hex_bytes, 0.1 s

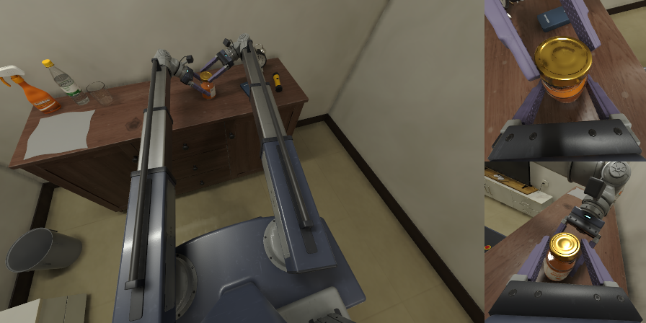R -174 535 813, -79 37 -49, -58 -18 79, 60. L -181 613 816, 71 70 9, 12 0 -99, 71. Camera 655, 0 86 52, 100 0 0

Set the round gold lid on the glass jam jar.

7F48108067E57ED84B4328008008008008008003C0
